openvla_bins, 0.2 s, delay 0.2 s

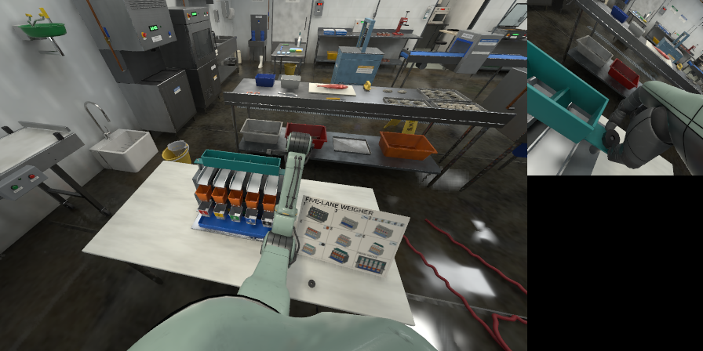R 119 -29 829, 0 70 71, 19 -70 69, 8, tips 9 36 149, 30 73 151, 9 54 84, -13 51 75. Base. Head -33 45. Camera 881, 0 -71 -71

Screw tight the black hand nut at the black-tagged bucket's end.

128 128 128 128 128 128 0 129 128 128 128 128 128 128 128 128 128 128 128 128 128 128 128 128
